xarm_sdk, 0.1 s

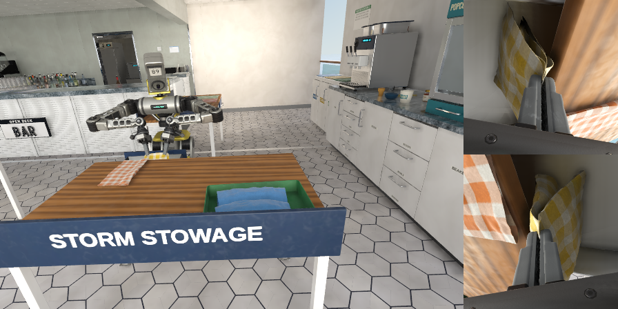R 378 -35 827, 43 21 -88, -90 2 -43, 2. L 381 79 826, 42 -22 -88, 90 -2 44, 3. Base. Camera 1818 557 1377, -93 -4 -38, -2 100 -6
right.set_servo_cartesian([378.3, -35.5, 826.9, -153.7, 11.2, -85.7])
right.set_gripper_position(13)
left.set_servo_cartesian([380.6, 78.8, 826.3, 153.4, 11.1, 83.3])
left.set_gripper_position(21)
base.move(0.0, 0.0, 0.0)

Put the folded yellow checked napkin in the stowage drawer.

right.set_servo_cartesian([364.2, -36.5, 817.5, -153.9, 11.0, -85.8])
right.set_gripper_position(4)
left.set_servo_cartesian([366.8, 79.0, 817.4, 154.0, 10.9, 83.6])
left.set_gripper_position(4)
